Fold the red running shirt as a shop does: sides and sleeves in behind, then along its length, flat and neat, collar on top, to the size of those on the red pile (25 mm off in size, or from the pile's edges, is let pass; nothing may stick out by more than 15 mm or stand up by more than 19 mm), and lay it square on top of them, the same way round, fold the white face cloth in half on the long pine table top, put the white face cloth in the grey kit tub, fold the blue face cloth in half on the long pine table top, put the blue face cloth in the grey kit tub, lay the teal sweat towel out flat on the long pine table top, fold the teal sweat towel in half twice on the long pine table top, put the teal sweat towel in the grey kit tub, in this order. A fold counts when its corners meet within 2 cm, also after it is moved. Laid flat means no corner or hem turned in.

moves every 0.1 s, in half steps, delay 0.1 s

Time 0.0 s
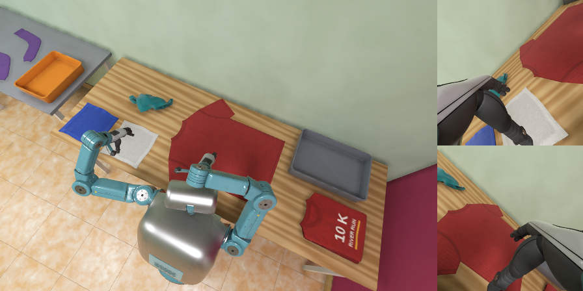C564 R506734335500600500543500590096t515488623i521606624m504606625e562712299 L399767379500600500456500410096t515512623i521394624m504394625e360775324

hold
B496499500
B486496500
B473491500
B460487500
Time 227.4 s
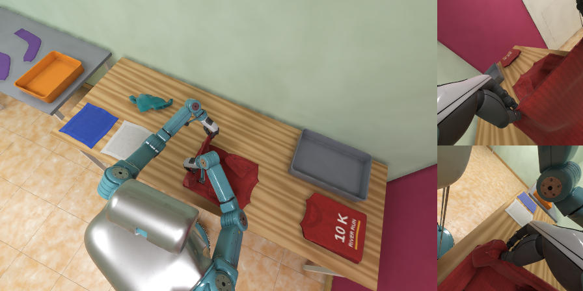C564 R490773345511599495410512542000t516542624i521559624m502552626e537740278 L514774399511599495410512542000t516469624i521453625m504456624e443739362

hold
hold
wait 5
B500501500
B497509500
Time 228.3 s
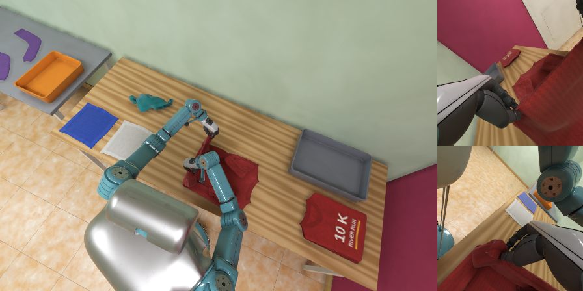C564 R490774345511599495410512542000t516542624i521559624m502552626e537740278 L514774399511599495410512542000t516469624i521453625m504456624e443739362

B493523500
B488538500
B485548500
B484552500
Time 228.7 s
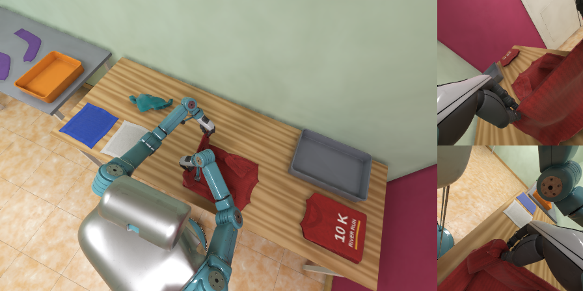C564 R482774349511599495410512542000t516542624i521559624m502552626e529740282 L506774403510599495410511542000t516469624i521453625m504456624e435739366

B485550500
B487543500
B490531500
B495516500
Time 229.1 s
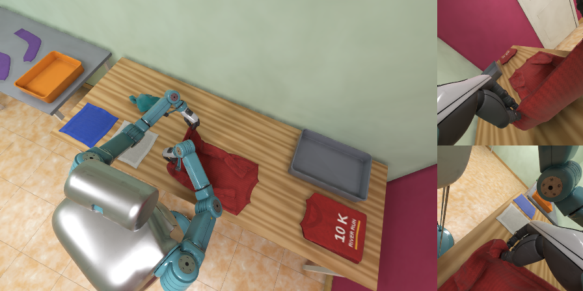C564 R461774359511599495410512542000t516542624i521559624m502552626e509740292 L485774413511599495410512542000t516469624i521453625m504456624e414739376

hold
hold
hold
hold
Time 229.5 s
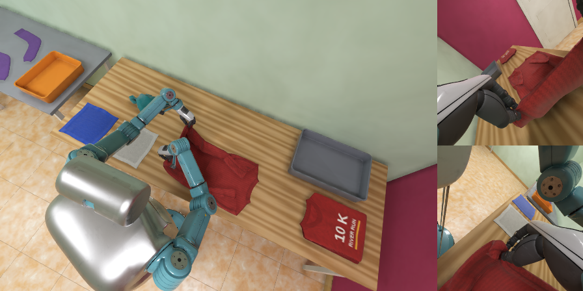C564 R458774360511599495410512542000t516542624i521559624m502552626e505740294 L481774414511599495410512542000t516469624i521453625m504456624e410739378

hold
hold
hold
hold
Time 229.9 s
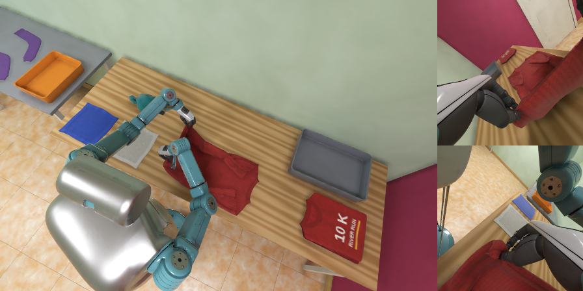C564 R457774360511599495410512542000t516542624i521559624m502552626e505740294 L481774414511599495410512542000t516469624i521453625m504456624e411739378

hold
hold
R500504500 L500504500
R500514500e501516502 L500514500e498516501
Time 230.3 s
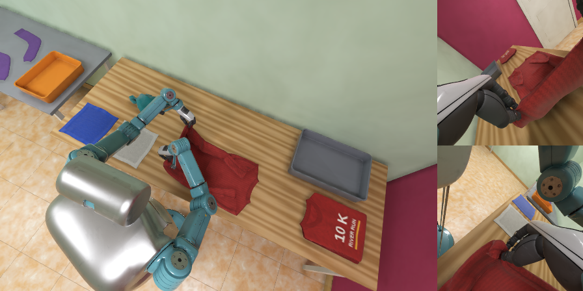C564 R457774360511599495410512542000t516542624i521559624m502552626e505740294 L481774414511599495410512542000t516469624i521453625m504456624e410739378

R500530500e502534503 L500532500e499534503
R500546500e504548502 L500548500e498548504
R501554502e503552501 L501556502e498550504
R500554500e503550501 L500552500e498550504
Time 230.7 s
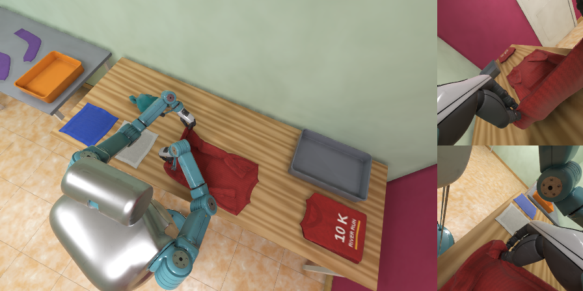C564 R457780360511599495410512542000t516542624i521559624m502552626e505746294 L481780414510599495410512542000t516469624i521453625m504456624e410745378

R500544500e504546502 L500544500e498548504
R500538500e505544504 L500538500e498546504
R500538500e505544504 L500540500e496546505
R500538500e508544505 L500540500e497546507
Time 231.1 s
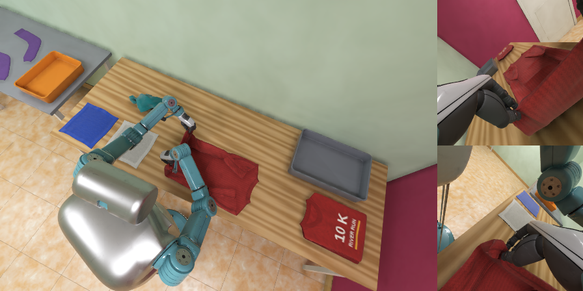C564 R457790361511599495410512542000t516542624i521559624m502552626e506756294 L481790414510599495410512542000t516469624i521453625m504456624e410756378

R500540500e508546505 L500540500e497548507
R500534500e507544508 L500532500e495546508
R500520500e507534508 L500518500e494536509
hold
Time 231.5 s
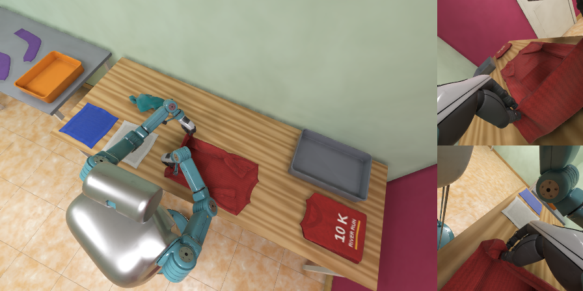C564 R457797360511599495410512542000t516542624i521559624m502552626e507766295 L481798414510599495410512542000t516469624i521453625m504456624e409766380

hold
R499500498
hold
L500502500
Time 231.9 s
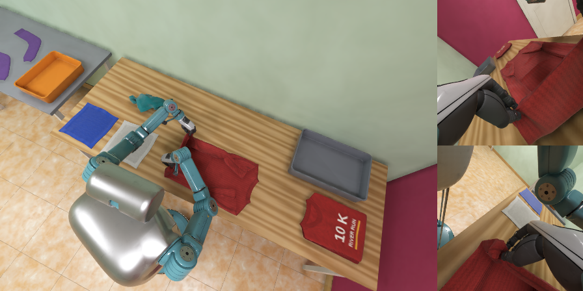C564 R457798361511599495410512542000t516542624i521559624m502552626e508768296 L481799414511599495410512542000t516469624i521453625m504456624e408767381

hold
hold
hold
B498508500
B493522500
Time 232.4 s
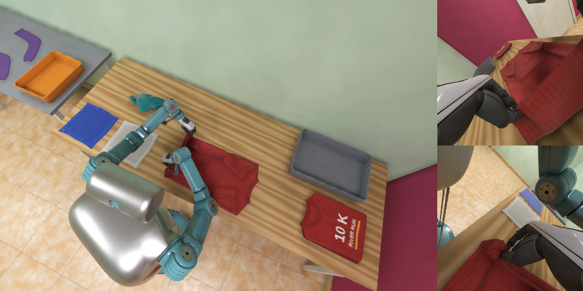C564 R457799360511599495410512542000t516542624i521559624m502552626e508768296 L481799414511599495410512542000t516469624i521453625m504456624e408767380

B489535500
B488539500
B491531500
B495516500
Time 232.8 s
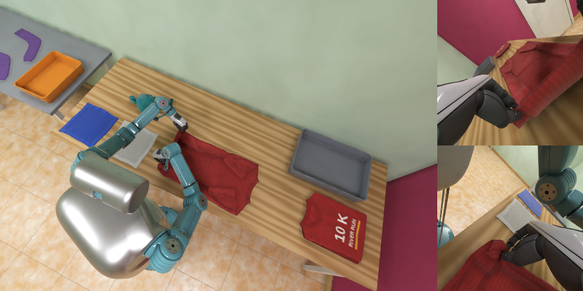C564 R443799367511599495410512542000t516542624i521559624m502552626e496768301 L467799421511599495410512542000t516469624i521453625m504456624e396767386

hold
hold
hold
hold
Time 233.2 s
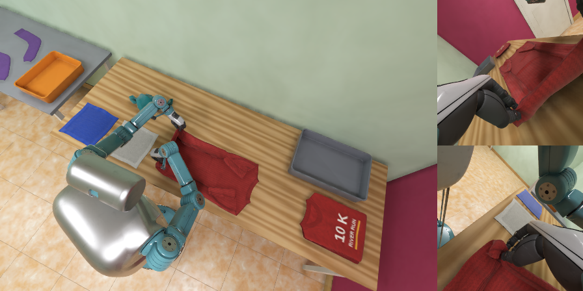C564 R442799368511599495410512542000t516542624i521559624m502552626e492768303 L466799422511599495410512542000t516469624i521453625m504456624e392768388

hold
hold
R498504501 L498502501
R495508503e505496501 L495508503
R490514503501500502500e507494503 L490516503501500502500
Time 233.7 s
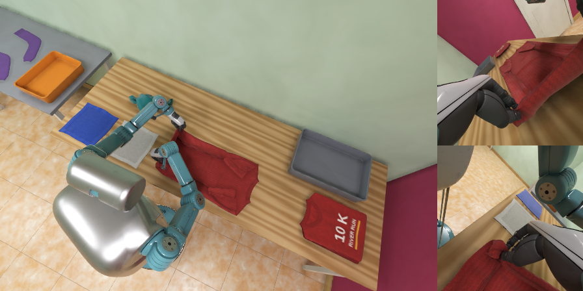C564 R442799368511599495410512542000t516542624i521559624m502552626e492768303 L466799422511599495410512542000t516469624i521453625m504456624e392767388

R490520506e505496501 L487520506
R485526507502500503500e504496502 L485524507502500503500
R484530508500500504500e505492504 L484528508
R485530507500502504500e507490503 L485530507502500503500
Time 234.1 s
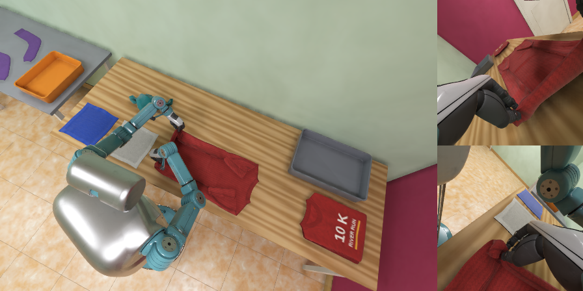C564 R439803369510599496410510542000t516542624i521559624m502552626e493767304 L463803423509599496410510542000t516469624i521453625m504456624e391768388

R488530507502502503500e507492503 L485530507
R488532507502500503500e505492504 L488530507502500503500
R489532505502500503500e505492504 L488530507502500503500
R489530505502500503500e504492507 L490530506
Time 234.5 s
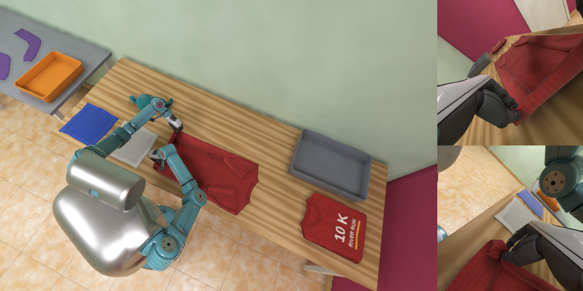C564 R436810371507600497410508543000t516542624i521559624m502552626e494765305 L460810424507600497410508542000t516469624i521453625m504456624e390769387

R491528505502500503500e504492507 L490528503502500503500
R493520504e503492505 L492522502
R497512502501500502500e502492503 L497512502
L498506501
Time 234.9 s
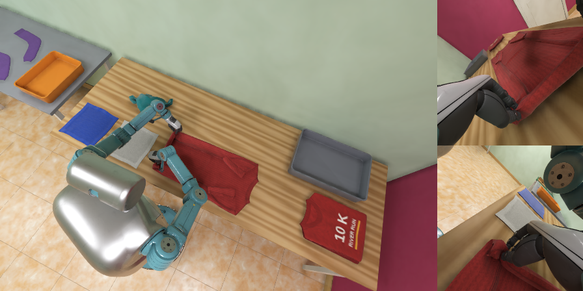C564 R434815372505600498410506543000t516542624i521559624m502552626e495763306 L458815425505600498410506543000t516469624i521453625m504456624e389770386

hold
hold
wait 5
Rt502523489i500489496m502492495 Lt502474490i498514493m501503497
Rt500501497i500504500m501508499e505494504 Lt500492497i500494501m500485502
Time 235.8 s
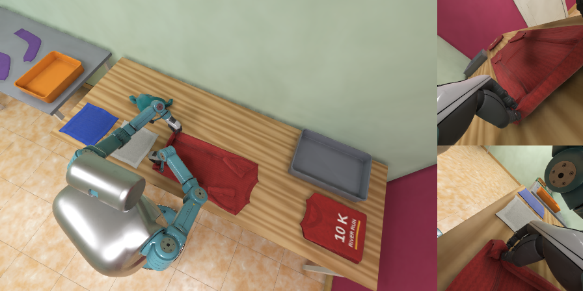C564 R434816372505600498410505543000t516542624i521559624m502552626e495763306 L458816425505600498410505543000t516469624i521453625m504456624e389770386

Rt499476501i500520502m501524501 Lt499514500i500470502m500469503
Rt499470501i500524501m501526500 Lt499525500i500466500m500463501
Rt499468501i500521501m501519500 Lt500527501i499470499
Rt499483500i500510500m501513499 L500500500t500514500i500485498m501486498
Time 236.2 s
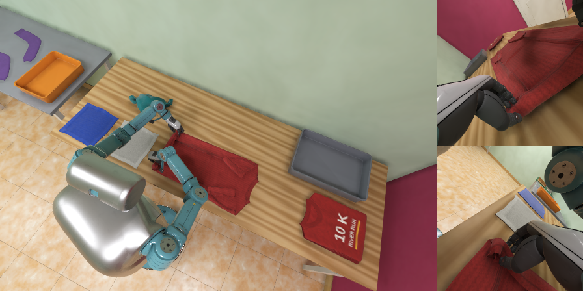C564 R434816372505600498410505543035t516525625i521576626m503573626e495762307 L458816425505600498410505543036t515479624i521429627m504428627e389770386

Rt500493499 Lt500504500m500495499
Li500499500
hold
Ri500499500
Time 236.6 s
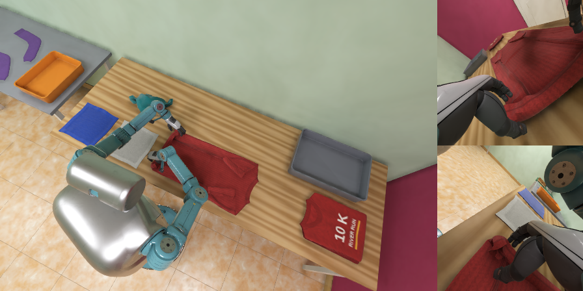C564 R434816372505600498410505543062t515508625i521586626m504585625e495762307 L458816425505600498410505543063t515493624i521414625m504414625e389770386

hold
Re505490504
hold
R502500499 L502498499
R503498498 L503498498
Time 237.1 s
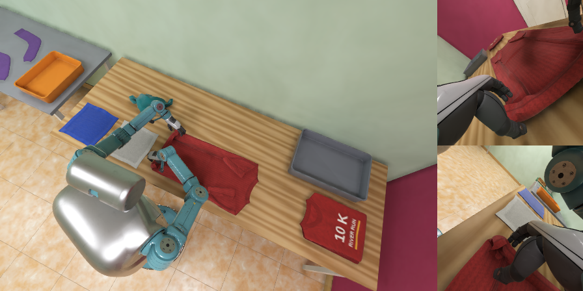C564 R434816372505600498410505543062t515508624i521585626m504586625e496760307 L458816425505600498410505543063t515492624i521414625m504414625e389770386

R503498498 L503498498
R503498498 L503500498
R503498498 L503498498
R505498497 L505498497501500502500
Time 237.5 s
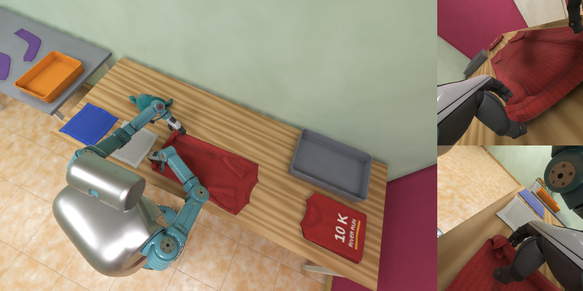C564 R434816371505600498410505543062t515508624i521585626m504586625e497761307 L458816425505600498410505543063t515492624i521414625m504414625e390770386

R505498497501500502500 L506498499
R506498499 L508498498499500503500
R508498498500500504500 L507498496499500503500
R510496497 L509496495501500502500
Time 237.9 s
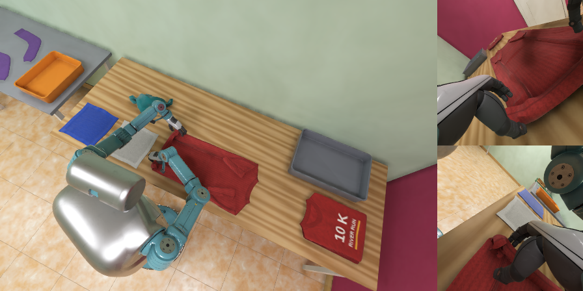C564 R435815371504600499410504543062t515508624i521585626m504586625e498761306 L459815425504600499410504543063t515492624i521414625m504414625e391770386

R509498495501500502500 L510496497501500502500
R509498495501500502500 L511496495501500502500
R510498494501500502500e519492496 L511498495501500502500
R513496494501500502500e522486498 L510498494501500502500
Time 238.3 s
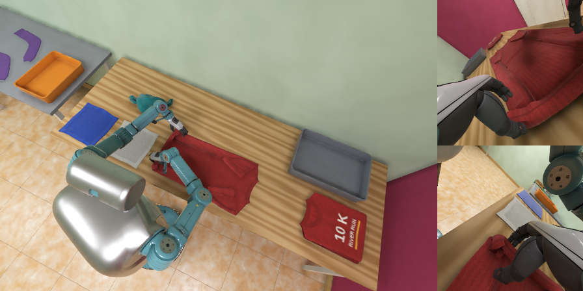C564 R437815370502600499410502543062t515508624i521585626m504586625e500761305 L461814424502600499410502543063t515492624i521414625m504414625e392769386

R511496495501500502500e520486497 L510498494501500502500
R509498495e514492496 L510498497501500502500
R507498496501500502500e511496495 L510498497501500502500
R505498497 L505498497
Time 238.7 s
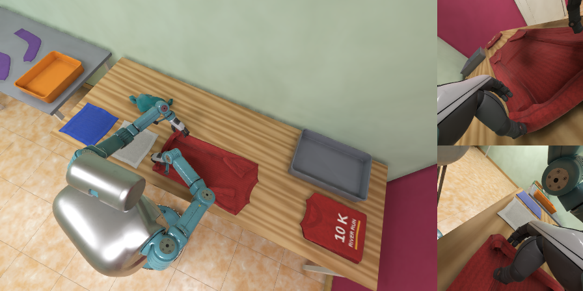C564 R440814369501600500410501543062t515508624i521585626m504586625e504759304 L463814423501600500410501543063t515492624i521414625m504414625e393769386

R506500499 L503498498
hold
hold
hold
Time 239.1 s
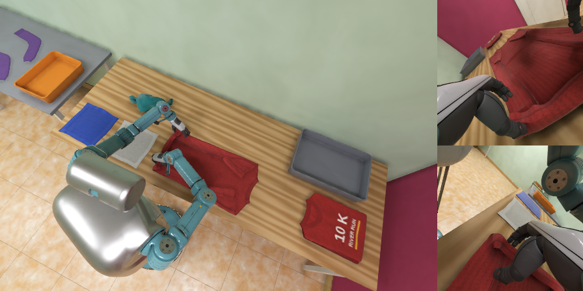C564 R441814368500600500410500543062t515508624i521585626m504586625e506759303 L464814422500600500410500543063t515492624i521414625m504414625e394769386

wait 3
R500502500501500502500 L501502497501500502500
R500504500 L499504498
R500506500499500503500 L498506497
R498508501500500504500 L495510496501500502500
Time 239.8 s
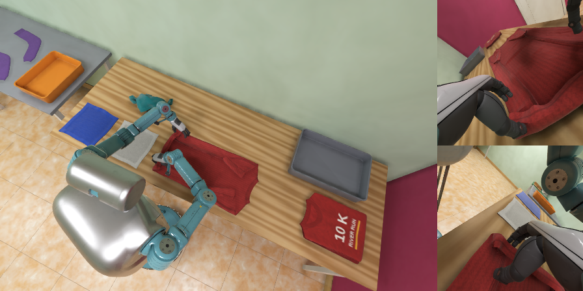C564 R441814368499600501410499543062t515508624i521585626m504586625e506759303 L464814422500600500410500543063t515492624i521414625m504414625e394769386

R497510502503500505500 L492512495502500503500
R495510503503500505500 L491512496
R493510504503500505500 L489510497500500504500
R490508506504500507500 L486508499500500504500
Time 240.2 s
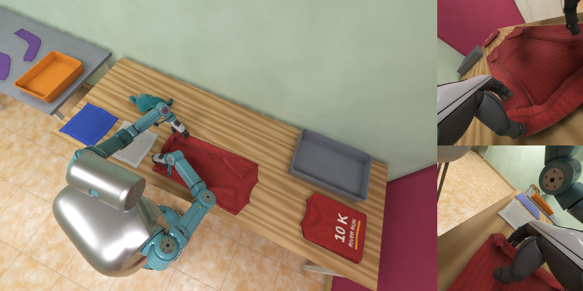C564 R440816369496600502410495543062t515508624i521585626m504586625e505761302 L463816421498600501410498543063t515492624i521414625m504414625e393770385

R489506505505500509500 L485506502503500505500
R484502508505500511500 L480502505503500505500
R480498510505500511500 L476500510
R473496514506500510500 L471500513502500503500
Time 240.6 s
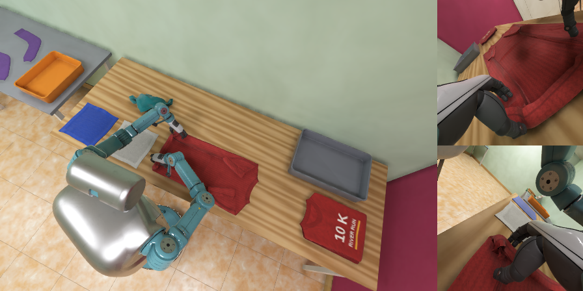C564 R436817371489599505410488543062t515508624i521585626m504586625e503763301 L459817422494600503410493543063t515492624i521414625m504414625e391771385

R469496514506500510500 L470498516502500503500
R469496514506500513500e484502508 L468498517502500503500
R469496514506500513500e488494512 L466498518500500504500
R469496514506500510500 L465500516
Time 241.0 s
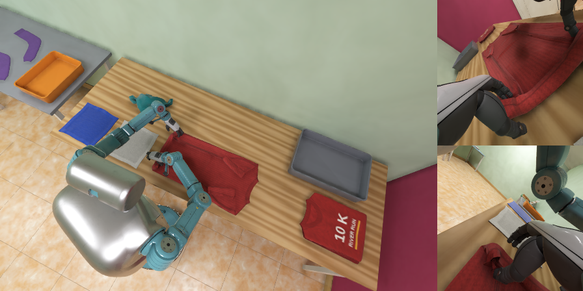C564 R430816374480598509412478542062t515508624i521585626m504586625e500765302 L452817425492600504410491543063t515492624i521414625m504414625e387770386

R469496514505500509500 L467500515501500502500
R469498514503500510500 L467500515
R469498514505500511500 L465500516
R470498516506500510500 L465502516
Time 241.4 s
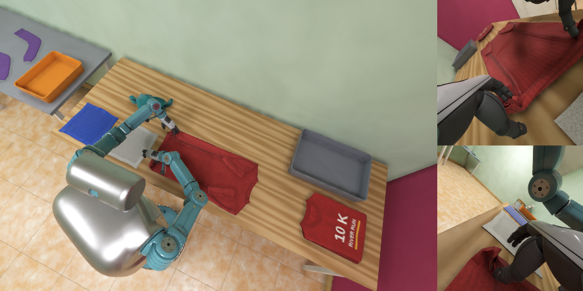C564 R423816377473596512414471541062t515508624i521585626m504586625e495766304 L445817429491599505410490543063t515492624i521414625m504414625e383769387

R470498516505500509500e477502509 L465500516
R471498513503500510500e481496511 L470500516
R473498514503500510500e480496510 L472500515
R478496511505500509500 L475500513
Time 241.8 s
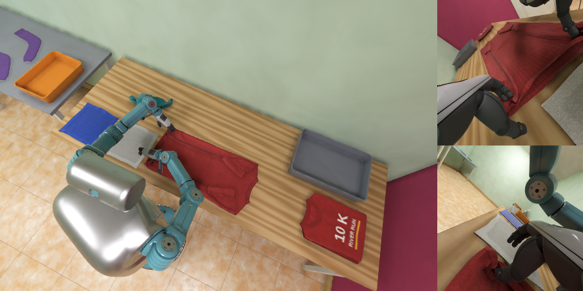C564 R417815380468593515416464540062t515508624i521585626m504586625e490766305 L439817432491599505410490543063t515492624i521414625m504414625e379769388

R479492508505500509500 L477498509
R485488507 L482490509
R487482506502500503500 L485484507
R490478506502500503500 L489480505
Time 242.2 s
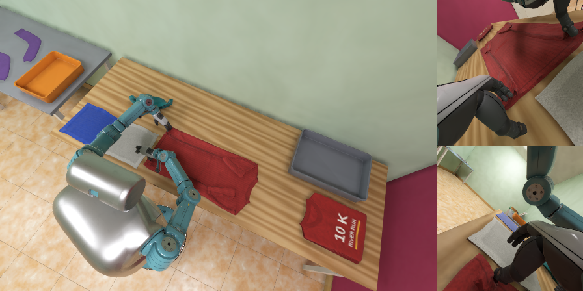C564 R412813382462591518418458539062t515508624i521585626m504586625e487767306 L434816434491599505410490542063t515492624i521414625m504414625e377767389

R493480504 L490480503
R495482503 L495482503
R497486502501500502500e509490506 L497486502
R498490501e509488506 L498490501
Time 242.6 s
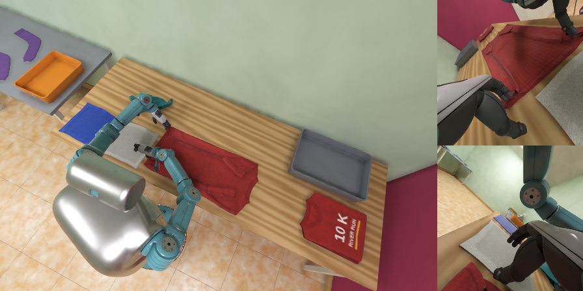C564 R411809383461590519418457538062t515508624i521585626m504586625e487766307 L432812435491599505410490543063t515492624i521414625m504414625e375766390

R500496500e508490505 L498494501
L500496500
hold
R500500500
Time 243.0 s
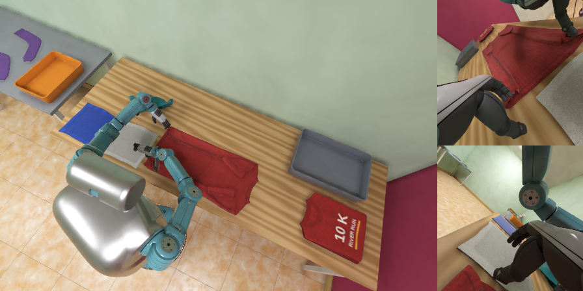C564 R411808383460590519419456538062t515508624i521585626m504586625e488764308 L432811435491599505410490543063t515492624i521414625m504414625e375766390

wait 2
R503498501500502500500t500506501i500496500m500495500 Lt500494500i500506500m500505500
R506498499498504501500i500491500 L503498501500498500500t500489500i500511500m500511500
R513496499498506501500t500505500i500496500m500495500 L504494500500496500500t500488500i500512500m500512500
R520492497497508499500t500503500i500495500m500495500 L505492501500494500500t500494500i500503500m500502500
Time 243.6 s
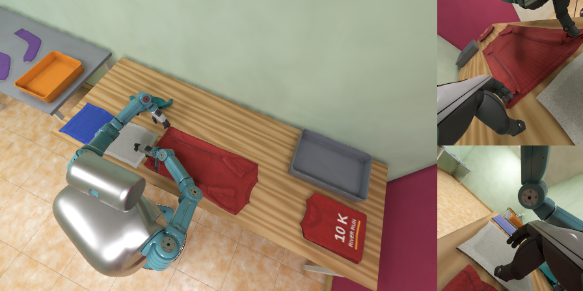C564 R411808383460590519420456540052t516513625i521579626m504581625e489764308 L432810435491599505410489542048t515485624i521422625m504421625e375766390

R529488498497512499500t499503500m500495500 L507490500499494498500t500501500i500501500m500501500
R536484497497516499500t500501500m500499500 L509488499499492498500t500501500i500501500
R545484496496518500500t500510498i500492498m500497499 L511486498500488500500t501490498i500509498m500505499
R549482496493520500500t500501500i500499500m500499500 L512484500502486499500t500498500i500502500m500502500
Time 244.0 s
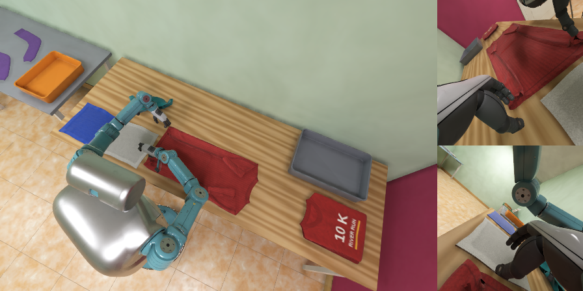C564 R418805382463590521424457549046t515516625i521576626m504577625e496762306 L434808435491600504407490537042t515482624i521426625m504424625e375766390

R557480494493524500500t499500500i500502500e553484479 L514482501501486497500t500495500i500503500m500502500
R564476494493528500500t500497500e552494471 L516480500499484498500t500502501i500497501
R573476493491532501500t500499500 L518478499500482500500
R577474493491534501500 L521476499502480499500t500502500
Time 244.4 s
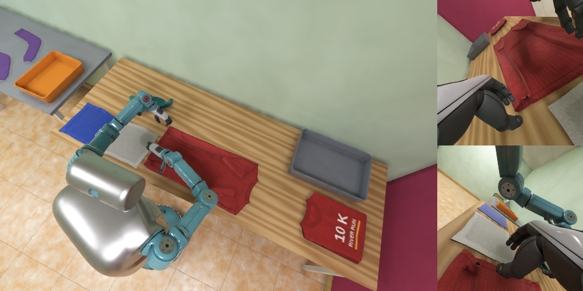C564 R429801381467592523432460561043t515518624i521576625m504576625e508759302 L436805435492600503404491528034t515477624i521429625m504427625e375766389

R579476492491536501500 L521478499501480497500
R579478492491536501500 L521482499501478497500
R579482492490536499500 L519484500501478497500
R578486490490534499500 L521486499501480497500
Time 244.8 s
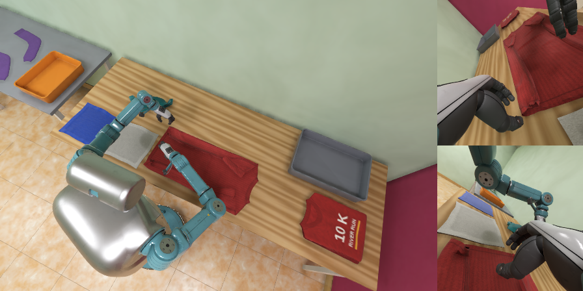C564 R448795380473593525453465581044t515517624i521576625m504576625e516761293 L441800435492600502401492511037t515479624i521427625m504427625e375767389

R578488490490534499500 L521490499499480498500
R579492487490536499500 L521492499499480498500
R576496487491536501500 L522494501502478499500
R576498487491534501500 L521498499502478499500
